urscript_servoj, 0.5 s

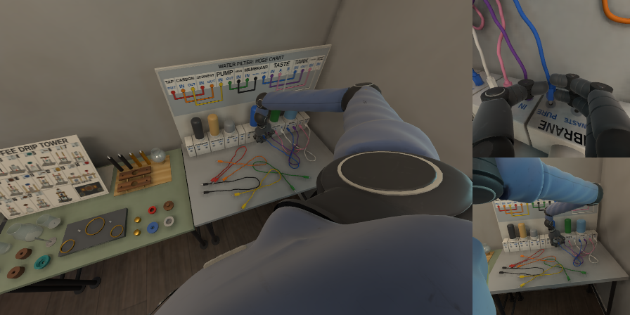R joints 58 66 -81 87 -71 -33 37, 689 -692 57, 8 -35 -93, 31 90 -31, 4, tips 0 -16 158, 15 6 162, -15 15 162. Torso joints 875. Base. Head -34 52. Camera 117 -53 903, 51 -35 -79, -57 -82 0
servoj([1.0054, 1.1433, -1.4127, 1.5191, -1.2333, -0.5754, 0.6380])
rq_move(248)
set_thumb([0.000, -0.016, 0.158])
set_index([0.015, 0.006, 0.162])
set_middle([-0.015, 0.015, 0.162])
set_torso([0.875])
set_base([0.000, 0.000, 0.0000])
set_head([-0.6011, 0.9014])

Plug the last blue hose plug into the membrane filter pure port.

servoj([1.0124, 1.1262, -1.4082, 1.4863, -1.2355, -0.5741, 0.6287])
rq_move(255)
set_thumb([0.000, -0.003, 0.151])
set_index([0.015, -0.006, 0.154])
set_middle([-0.015, 0.002, 0.155])
set_base([0.000, 0.000, -0.0003])
